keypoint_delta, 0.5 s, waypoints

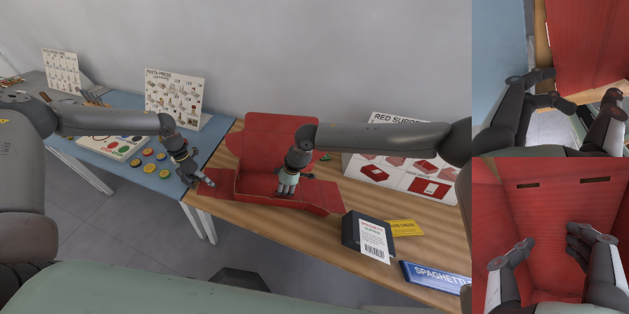R 206 602 377, 2 99 16, -12 16 -98, 51, tips 0 -35 145, 23 33 147, 0 33 147, -23 33 147. L -179 615 391, 22 96 -17, 90 -27 -35, 59, tips 0 99 130, 23 0 141, 0 22 97, -23 1 140. Base. Camera 628, 0 74 67, 100 0 0

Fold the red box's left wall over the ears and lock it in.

R500516495502496512499501496t500501500i500509502m500508502r500511502 L494495478521496537525499545t500501500i500505497m500500500r500501499 B500500500
